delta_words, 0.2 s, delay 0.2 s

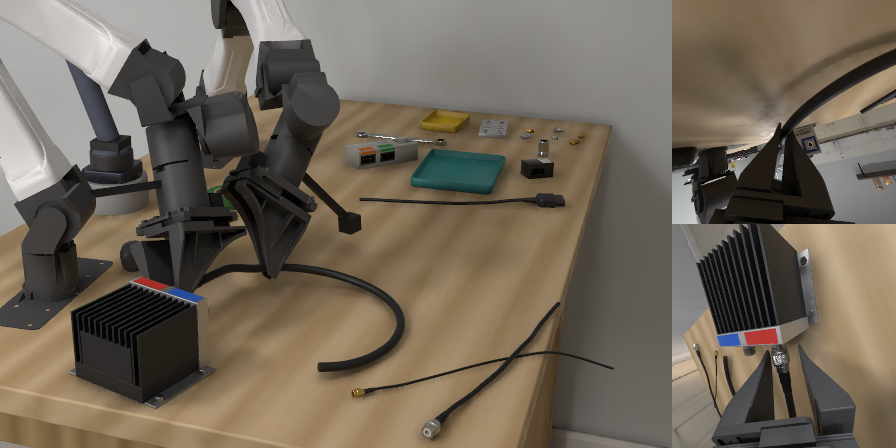R -173 460 968, 20 86 -46, -75 44 49, 36. L -69 480 1092, -36 69 -63, 56 -38 -73, 9. Camera 510, 1 36 93, 100 -1 0

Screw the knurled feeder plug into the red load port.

R left 4 up 3 away 1 tipaway 22 tipleft 33 L tipaway 0 close 4
